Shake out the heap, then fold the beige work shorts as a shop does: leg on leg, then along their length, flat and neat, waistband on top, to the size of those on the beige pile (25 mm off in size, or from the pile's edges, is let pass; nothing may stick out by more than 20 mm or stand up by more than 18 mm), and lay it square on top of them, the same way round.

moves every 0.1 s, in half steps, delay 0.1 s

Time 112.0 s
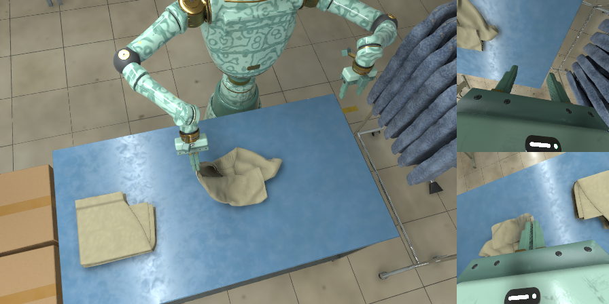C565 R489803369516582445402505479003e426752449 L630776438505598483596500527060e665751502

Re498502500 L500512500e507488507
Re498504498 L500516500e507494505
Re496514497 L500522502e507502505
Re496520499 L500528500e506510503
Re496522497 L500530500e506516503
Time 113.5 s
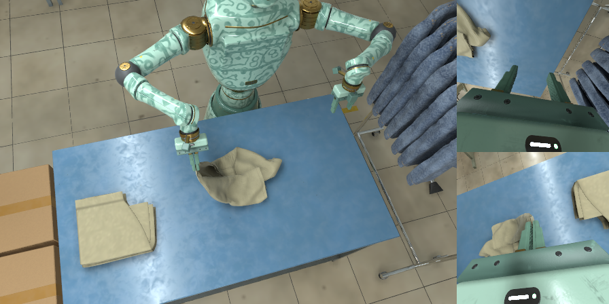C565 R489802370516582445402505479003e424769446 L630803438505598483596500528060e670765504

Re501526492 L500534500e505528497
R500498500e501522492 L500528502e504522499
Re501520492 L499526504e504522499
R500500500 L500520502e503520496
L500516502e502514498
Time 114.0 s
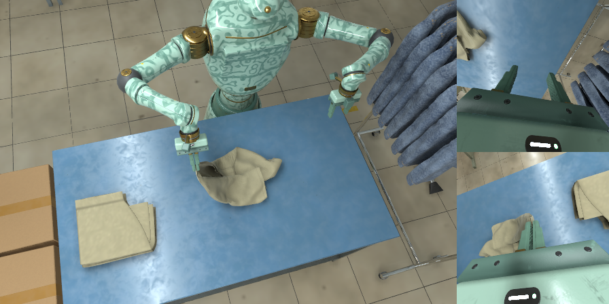C565 R489802369516582445402505479003e425775444 L630811438505598483596500528060e671772503

L500510502e502506500
R500500502
hold
hold
hold
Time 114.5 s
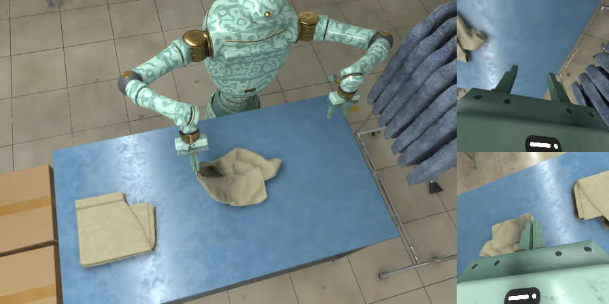C565 R489803370516582445402505479003e425777444 L630814438505599483596500528060e672774503

hold
L483504493499500504497
L464510485499502508496
L453516481500502512500
L447518480499502514500
L443520477497502516500
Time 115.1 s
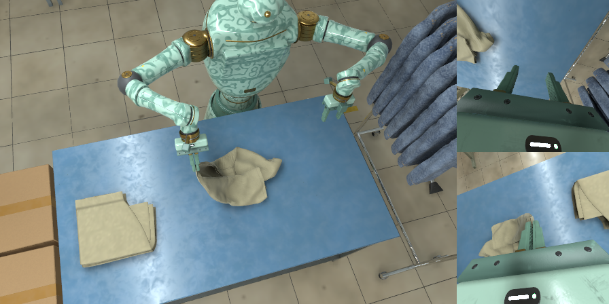C565 R489803369516582445402505479003e425777444 L623816435498599483596506527056e670775499

L438520474497502518496
L432522471499502518500
L428524471498502520500
L426528470498502520500
L424528470498502522497
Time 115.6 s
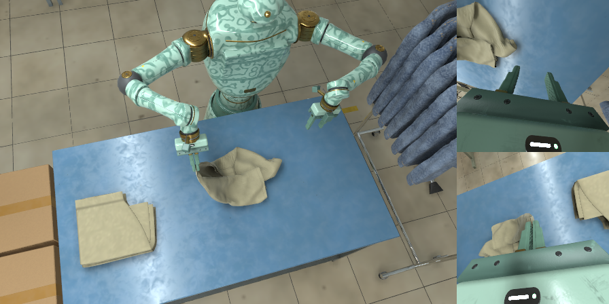C565 R489803369516582445402505479003e425777444 L605823427482597482594522525052e666780489

L422528469498502522500
L423530467498502522500
L421532467496504524500
L419534467496502524496
L419534467498502522500
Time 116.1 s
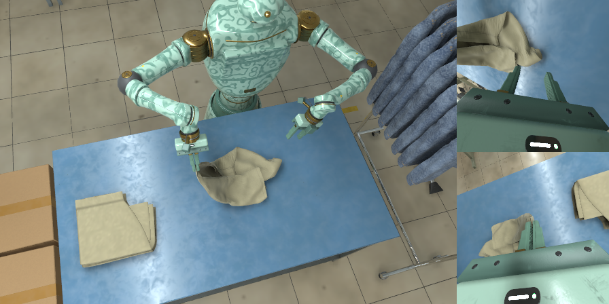C565 R489803369516582445402505479003e425777444 L585831418463591481589541522045e658789479

L423534467499502518500
L423536467497500514500
L424538470497500514496
L428538471500500512500
L430536471500500512500
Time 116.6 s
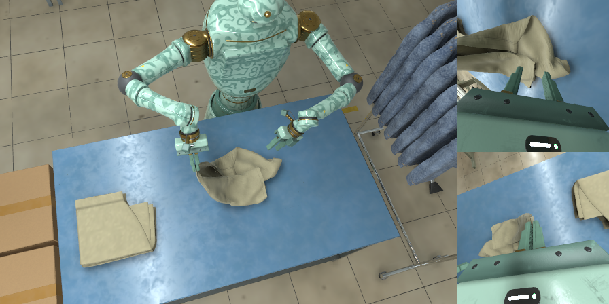C565 R489803369516582445402505479003e425777444 L564841410450584482582553521041e646800470

L432536471498500512500
L436536474498500512496
L440534475500498510500
L444532475500498510500
L447532478498500510500
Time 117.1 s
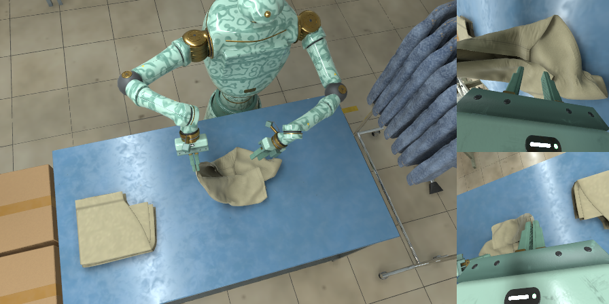C565 R489803369516582445402505479003e425777444 L547850402441579482576561521037e632809464

L453528481499500508497
L460526485499500506500
L466522486499500506500
L479512492
hold
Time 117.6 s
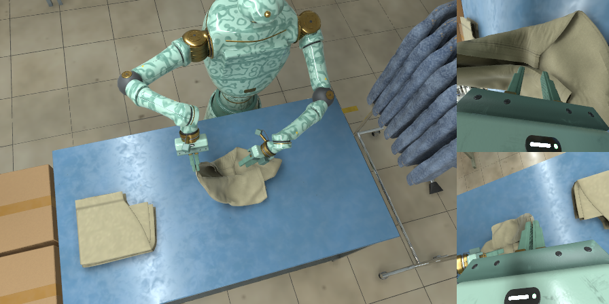C565 R489803369516582445402505479003e425777444 L535857398436575482572566520034e620815462

hold
hold
hold
L500500500
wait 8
L500500502500500500503
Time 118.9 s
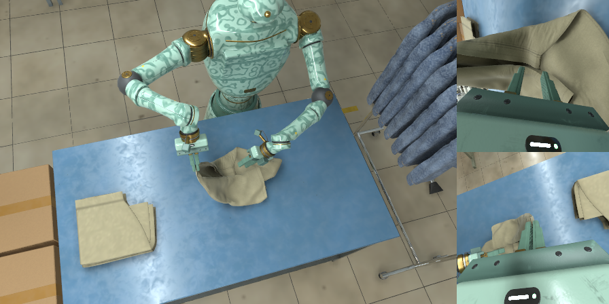C565 R489803369516582445402505479003e425777444 L535857398436575482572566520034e619816462

L492508501
L484518501500500500503
L476526500
L474530499
L476528498
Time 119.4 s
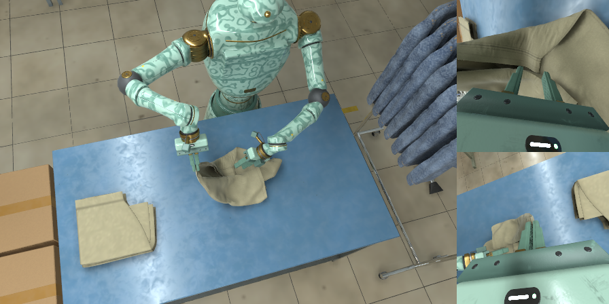C565 R489803369516582445402505479003e425777444 L531861397436575482572566520039e615817462

L480524498
L488522500
L494520501500500500503
L498520500
L496518499
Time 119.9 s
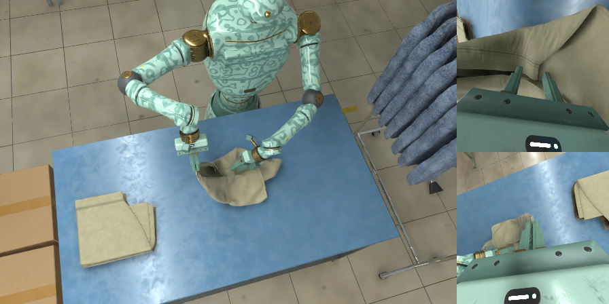C565 R489803369516582445402505479003e425777444 L528868397436575482572566520042e610820462

L492512499
L486504497
L482500497
L480500496
L480500496
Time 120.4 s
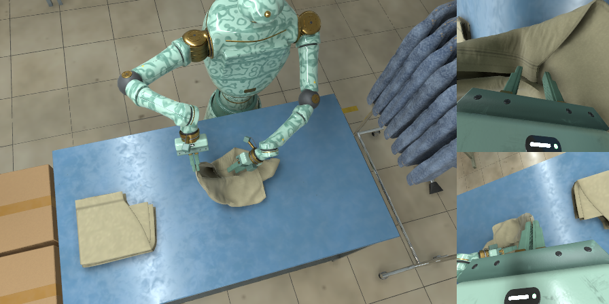C565 R489803369516582445402505479003e425777444 L525870396436575482572566520042e606821462

L484500497
L490500498
hold
hold
hold
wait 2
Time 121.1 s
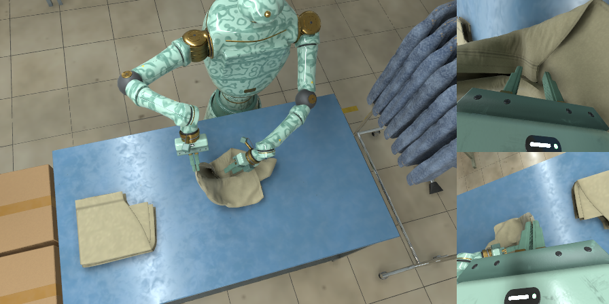C565 R489803369516582445402505479003e425777444 L522870395436575482572566520042e602820461

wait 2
L502500500500500500493
L502500500500500500486
L504502501
L504502503500498502491
L504502503
L504502503498500500493
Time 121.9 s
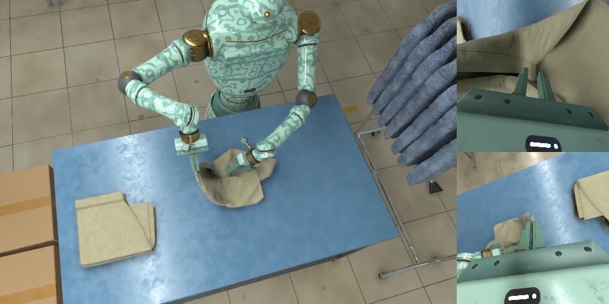C565 R489803369516582445402505479003e425777444 L522871395436575482572567521019e603821462

L504502503
L506502503500500500494
L506502503
L506502503500500500495
L506502503
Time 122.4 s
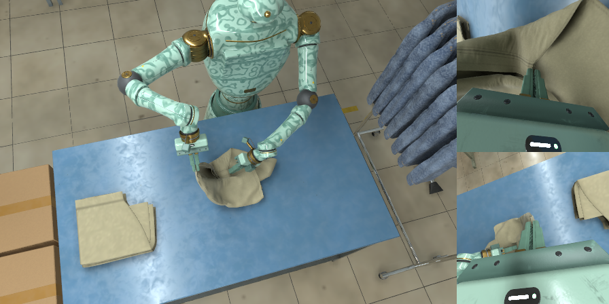C565 R489803369516582445402505479003e425777444 L524872396436574481572567521003e604822462

hold
L502500500
hold
hold
hold
L500486502
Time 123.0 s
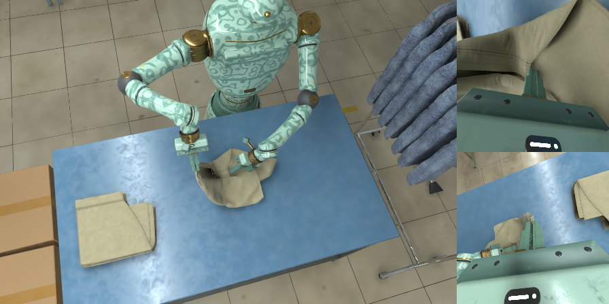C565 R489803369516582445402505479003e425777444 L524872396436575481572567521000e605822462

L500472502
L502460500
L500456500
L500460502
L500468502
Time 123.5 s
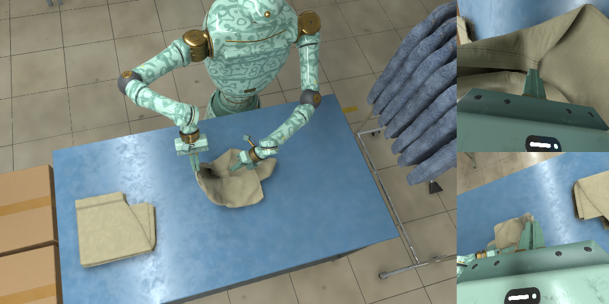C565 R489803369516582445402505479003e425777444 L525865396436575481572567521000e607819461

L500480500
L500492500
hold
hold
R502498502 L502500502
R506498503 L506500503 B500498500
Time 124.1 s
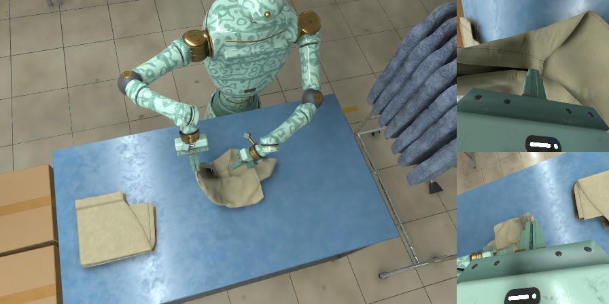C565 R489803369516582445402505479003e425777444 L524861396436575481572567521000e608817460

R509498504 L509498504 B500496500
R511498504 L511498504 B500493500
R515498505 L515498505 B500491500
R519498508 L519500506 B500489500
R523498508 L523500508 B500488500
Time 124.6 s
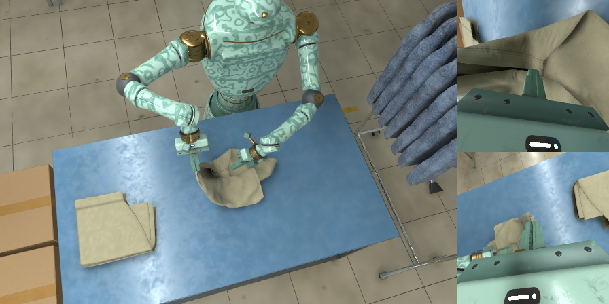C565 R489803369516582445402505479003e424777442 L525861396436575481572567521000e608818460

R527498509 L527500509 B500487500
R527498509 L529498509 B500486500
R529498509 L531498510 B500484500
R531498510 L529498509 B500484501
R529498509 L529500509 B500484501
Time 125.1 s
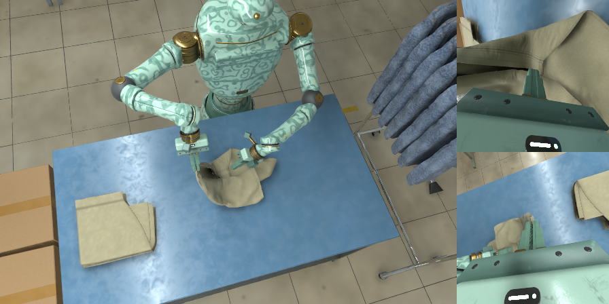C565 R489803369516582445402505479003e420776436 L525861396436575481572567521000e609819460

R532498512 L531500510 B500484500
R530498512 L531498510 B500484500
R527498509 L529498509 B500485500
R525498509 L525500509 B500486500
R525498509 L523500508 B500488500
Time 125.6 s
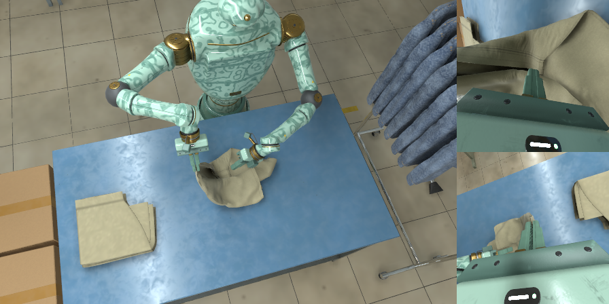C565 R489803369516582445402505479003e416775430 L525861396436575481572567521000e608819461

R521498508 L521498506 B500489500
R517498505 L517498505 B499491500
R513498505 L513500505 B499493500
R508498503500502498500 L509500504 B500496500
L506498503 B501498500
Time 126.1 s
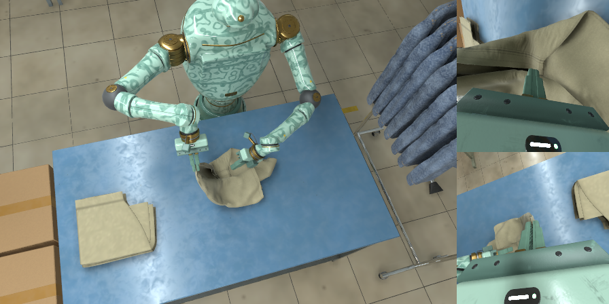C565 R489803370516582445402505479003e415775427 L525861396436575481572567521000e607820462

R502498500500500500500
hold
hold
hold
hold
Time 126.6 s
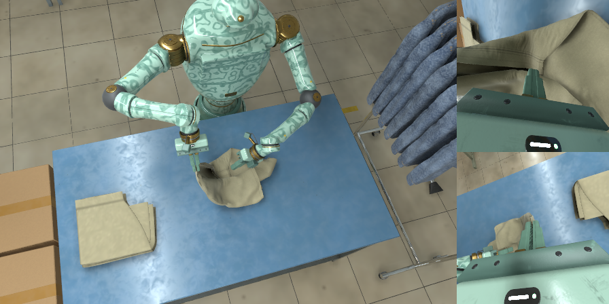C565 R489803369516582445402505479003e414775426 L525861396436575481572567521000e607820462

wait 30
L498500502497500493510
L496502501497498485514
L494502501494496479500
L494502499492496476521
L494504501493496472500
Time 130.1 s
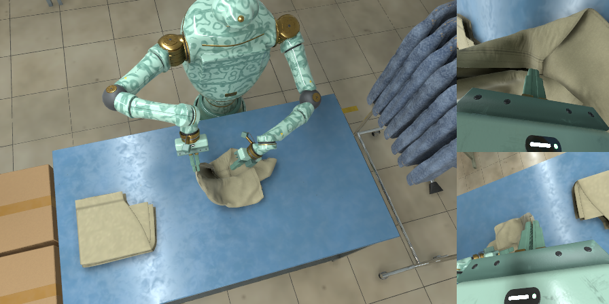C565 R489803369516582445402505479003e414775426 L524861396443579478577560520000e606817460

L492502501491496470528
L492502501490494468500
L492502501490494468506
L492502501490494468500
L492502501492496468507
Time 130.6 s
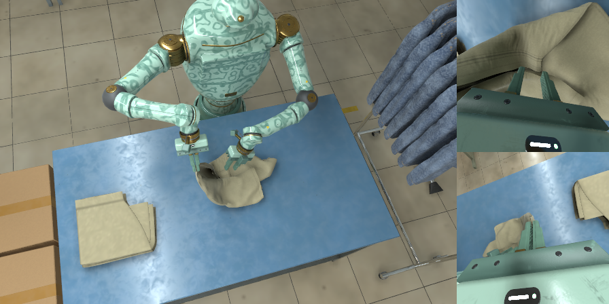C565 R489803369516582445402505479003e414775426 L522862396468590469590539520034e599811454

L492500501491496470500
L494498501493496474507
L496500501494496477500
L496502501495496481500
L496510501
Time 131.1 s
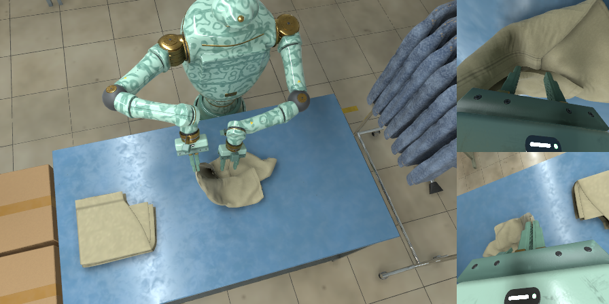C565 R489803369516582445402505479003e414775426 L521863395492592462596517522048e589806449

L500520502498500498500
L500532502
L500536502
L500534502
L500526500
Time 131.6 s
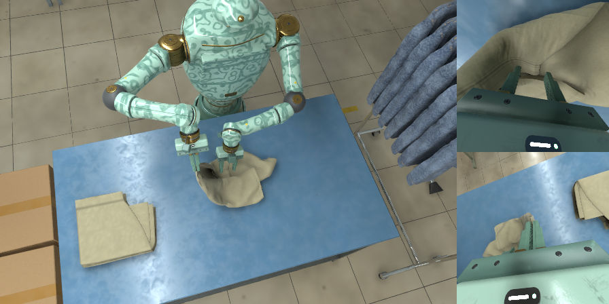C565 R489803369516582445402505479003e414775426 L520869395497592460597513522048e586808450

L500516502
hold
hold
hold
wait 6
L502500500500500500493
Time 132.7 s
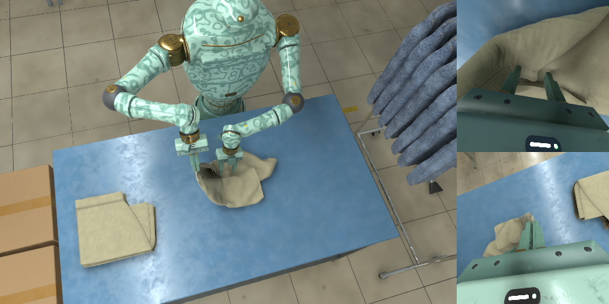C565 R489803369516582445402505479003e414775426 L520873395497592460597513522048e585811451

L504504501500500500490
L506504503500500500492
L506502503500500500490
L506500503
L506500503500500500490
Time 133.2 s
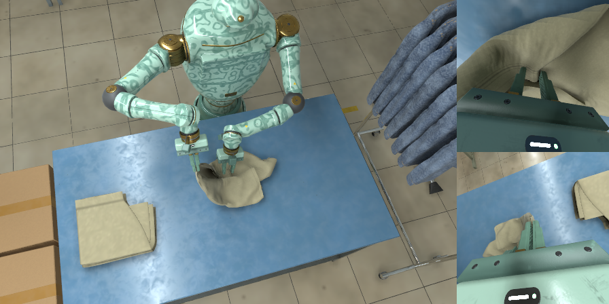C565 R489803369516582445402505479003e414775426 L521873396497592460597513522028e586811451

L506500503500500500490
L506498501500500500496
L506498501
L506498501500500500493
L506498503500500500493
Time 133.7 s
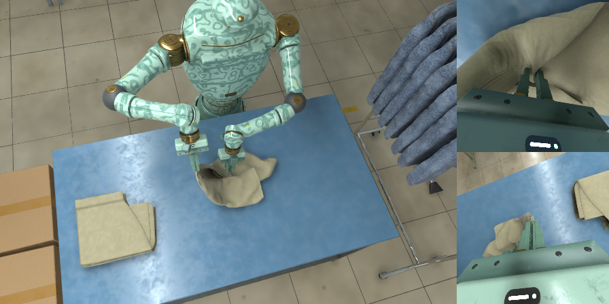C565 R489803369516582445402505479003e414775426 L523873396497592461597513522014e587811451

L508498503500500500495
L508498501
L508498501
hold
L502498502
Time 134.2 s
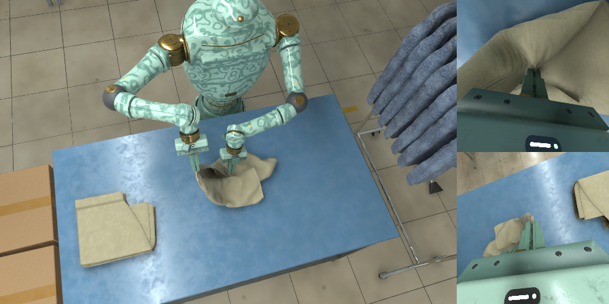C565 R489803369516582445402505479003e414775426 L524873396496592461597513522003e589811451

hold
hold
hold
L502482500
L504464503
L504450503
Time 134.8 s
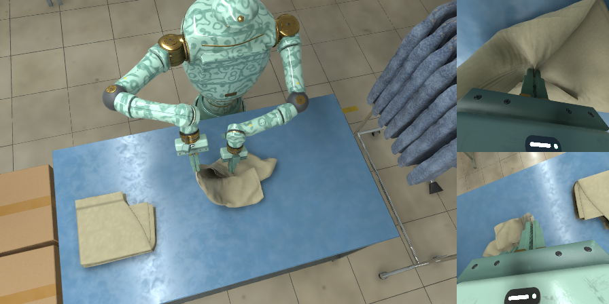C565 R489803369516582445402505479003e414775426 L525871396496592461597513522003e590810451

L504446503
L504446501
L504456503
L502474502
hold
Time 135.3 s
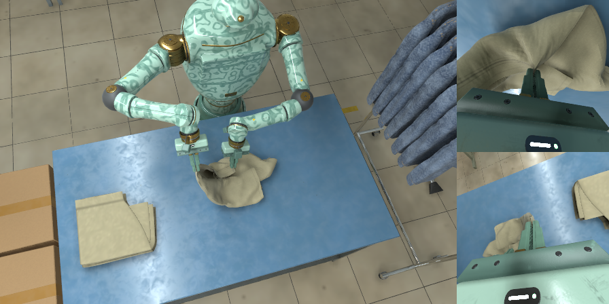C565 R489803369516582445402505479003e414775426 L526858397497592461597513522003e593803450

L500498500
hold
hold
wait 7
L502496500
R504490503500504498500 L508484501498502498500e509482498
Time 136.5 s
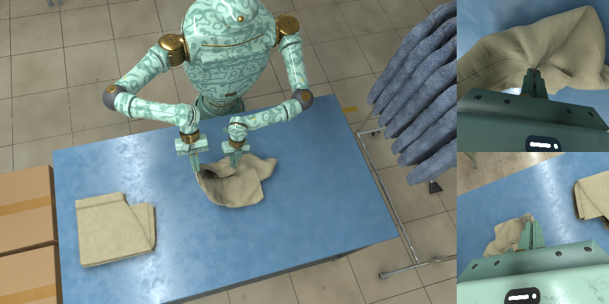C565 R489803369516582445402505479003e414775426 L526858397497592461597513522003e593803449

R505482505501506496500 L513470505496502497500
R507476507499508494500 L517460505495502495500
R509474508499510492500 L519454506495502495500
R509472508499510492500 L521450506495504495500
R511472508501512492500 L523448506493504495500
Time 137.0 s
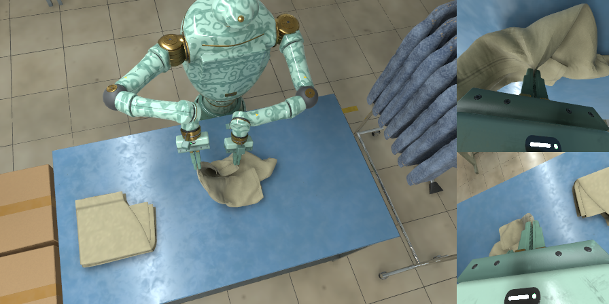C565 R490799370516581444402509485003e415773425 L529850397499590457597511520003e596797449

R511470508501512492500 L526442505493504495500
R510468510499512492500 L528440505493504493500
R510466510500512490500 L529438505493504493500
R512464510500514490500 L531434508491504492500
R512462510500514490500 L533432508491504492500
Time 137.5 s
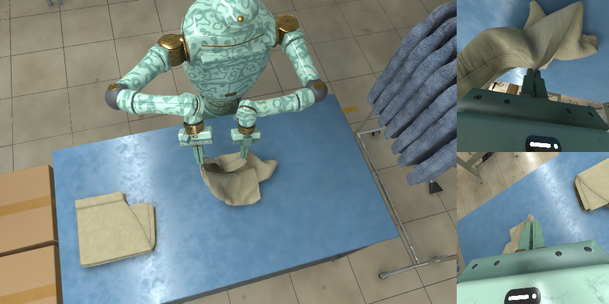C565 R493791372517580443402517495003e418770424 L536835399502588452599507516003e603787450

R514462511500514490500 L533430508491504492500
R512460510500516488500 L533428506491504492500
R512460510500516488500 L535426507491506492500
R514458511500516488500 L537424509491506494500
R514458513502516488500 L537424509489506496500
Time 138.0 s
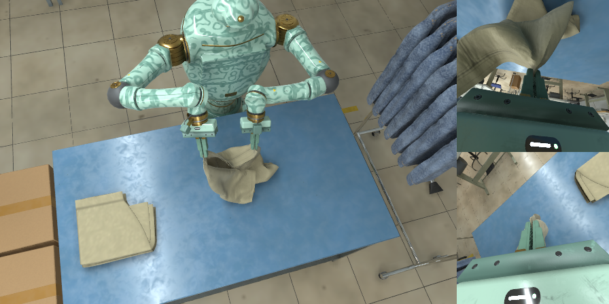C565 R497781375517579441404527509003e422766423 L545817400505583444599502511003e611775454

R516458513502516488500 L537424507488506498500
R514458513500516488500 L537424507488508500500
R514460513500514488500 L537424507488508500500
R516460513502514488500 L537422509488508500500e535482531
R516458513502516488500 L537422509488508500500
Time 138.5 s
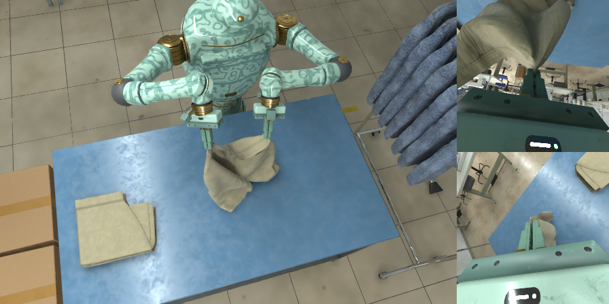C565 R500771378517578440410537523003e426760422 L555797402502577436600501504003e621766462

R514458513502516488500 L537424507488508500500
R514460513502514488500 L537426507488508500500
R514462513500514488500 L537428509488506500500
R514462513500514488500 L537430509488506500500
R514462513502514488500 L535430507488508500500
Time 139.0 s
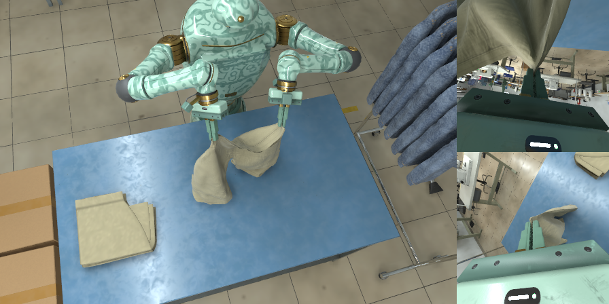C565 R504760381518578440418546535003e432754422 L565777404497569428600501497003e630762470

R514462513502514490500 L535432507488508500500
R512464510500512490500 L533434508490506500500
R512466510500512490500 L533436508490506500500
R510468510502512490500e515474509 L531440508490506500500
R512470510502512490500e512470512 L529444507490506500500
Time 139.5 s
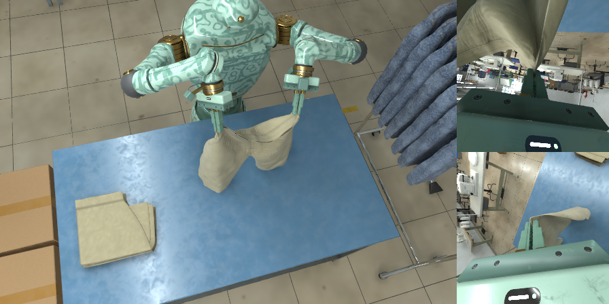C565 R508751384518577439428553545003e437748423 L574760406492562422600501491003e635760478

R510470510501510492500e510474512 L529446507490506500500
R510472510501510492500 L527450507492506501500
R508476510499510492500 L524456504492504501500
R506478509499508494500 L522458504492504501500
R507480507501506494500 L517464505
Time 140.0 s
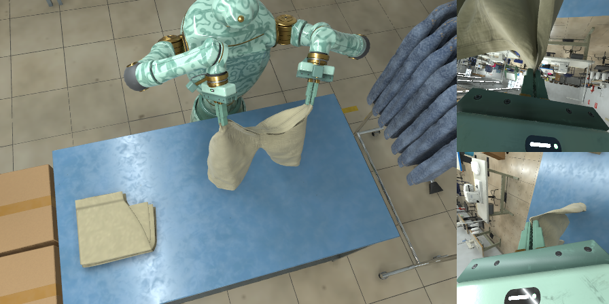C565 R511744386518577438437557553003e440742426 L581747407488555418599500486003e638759482

R505486505501504496500 L511476506496502499500
L504492503
hold
hold
hold
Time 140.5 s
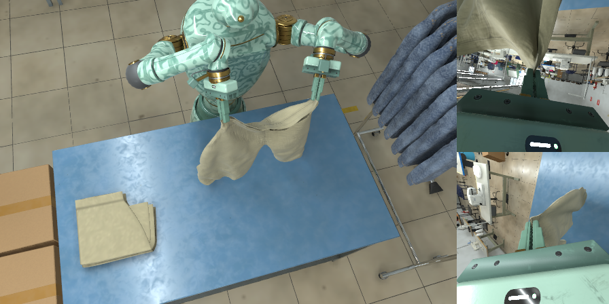C565 R512742387518577438440558555003e442740426 L584742407487553416599500484003e639758484

E501495
E505473
E511442
E517414
E519402
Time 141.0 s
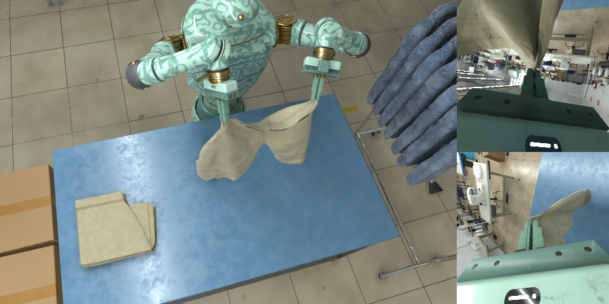C565 R512742387518577438440558555003e442740426 L584742407487553416599500484003e639758484

E518413
E512442
hold
hold
hold
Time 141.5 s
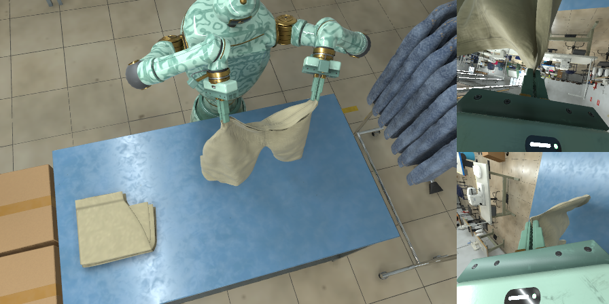C565 R512742387518577438440558555003e442740426 L584742407487553416599500484003e639758484

hold
hold
hold
hold
hold
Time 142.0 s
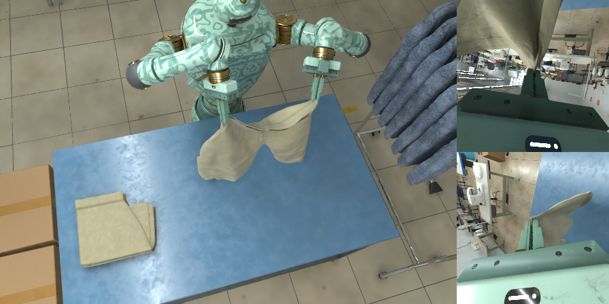C565 R512742387518577438440558555003e442740426 L584742407487553416599500484003e639758484

hold
hold
hold
hold
hold
